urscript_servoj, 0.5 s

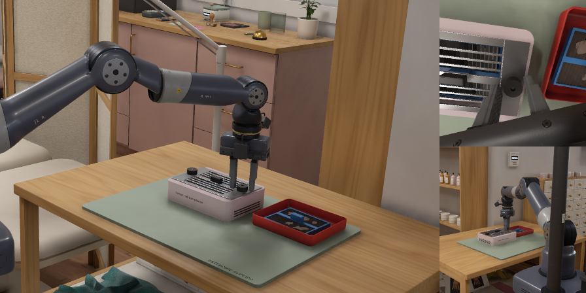R joints 18 69 27 0 83 -50, 689 -204 81, 0 0 -100, 52 -85 0, 34. Torso joints 521. Camera -476 -1352 688, 65 69 -30, 74 -67 6
servoj([0.3151, 1.2061, 0.4784, 0.0020, 1.4531, -0.8675])
rq_move(176)
set_torso([0.521])

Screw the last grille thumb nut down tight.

servoj([0.3157, 1.2052, 0.4797, 0.0042, 1.4532, -1.9850])
